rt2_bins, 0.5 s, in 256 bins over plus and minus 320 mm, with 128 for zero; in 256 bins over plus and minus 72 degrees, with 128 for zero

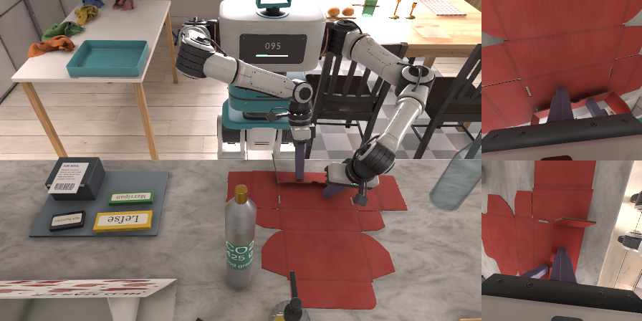R 416 83 32, 36 9 -93, -93 7 -35, 0. L 479 160 18, -37 -18 -91, 0 -98 20, 0. Base. Camera 1106 -128 776, -71 3 -70, 2 100 2

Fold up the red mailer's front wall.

0 102 122 140 116 144 139 255 128 128 128 128 128 128 255 128 128 128
